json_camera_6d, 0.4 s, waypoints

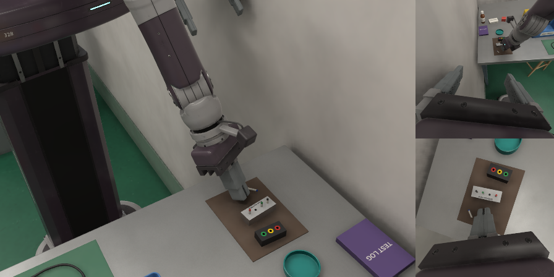R 59 99 841, 40 83 40, -53 56 -63, 3. L 16 -246 921, 44 89 -10, -90 43 -11, 94. Camera 1470, -3 -76 -65
{"right": {"position": [0.059, 0.099, 0.841], "rotation": [0.750, -0.038, -0.660, -0.530, 0.562, -0.635], "gripper": 0.003}, "left": {"position": [0.016, -0.246, 0.921], "rotation": [0.059, -0.143, -0.988, -0.897, 0.428, -0.115], "gripper": 0.094}}

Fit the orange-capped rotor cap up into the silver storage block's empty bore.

{"right": {"position": [0.059, 0.104, 0.845], "rotation": [0.747, -0.036, -0.664, -0.534, 0.562, -0.631], "gripper": 0.001}, "left": {"position": [0.015, -0.246, 0.920], "rotation": [0.058, -0.143, -0.988, -0.896, 0.429, -0.114], "gripper": 0.094}}
